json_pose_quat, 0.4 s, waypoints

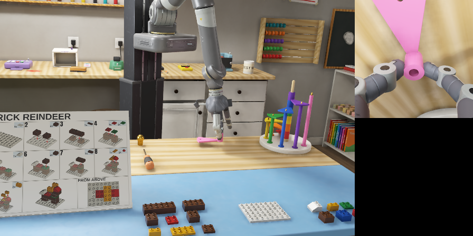R 522 -43 779, 15 9 -99, -53 85 0, 20, tips 0 -23 175, 30 104 172, 0 20 177, -30 107 171. Base. Camera 1512 -1260 1311, -69 66 -29, 68 73 5
{"arm": {"position": [0.522, -0.043, 0.779], "rotation": [0.083, -0.276, 0.957, 0.023], "gripper": 0.020, "thumb": [0.000, -0.023, 0.175], "index": [0.030, 0.104, 0.172], "middle": [0.000, 0.020, 0.177], "ring": [-0.030, 0.107, 0.171]}, "base": [0.000, 0.000, 0.000]}

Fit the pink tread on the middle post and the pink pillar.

{"arm": {"position": [0.556, -0.006, 0.819], "rotation": [0.078, -0.423, 0.902, 0.034], "gripper": 0.005, "thumb": [0.000, -0.005, 0.169], "index": [0.030, 0.096, 0.176], "middle": [0.000, -0.007, 0.165], "ring": [-0.030, 0.108, 0.170]}}
